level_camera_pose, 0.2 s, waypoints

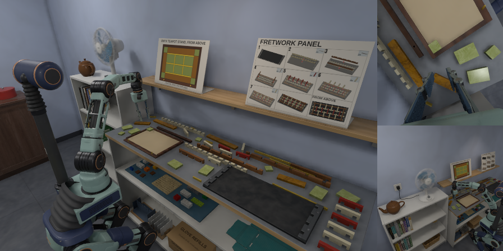R -334 626 1461, 11 99 -3, -87 9 -48, 40. Base. Camera 694, -2 43 90, 100 4 0
R417657615511599497413509452040 B500500500

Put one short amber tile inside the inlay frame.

R413657620515599496435507424040
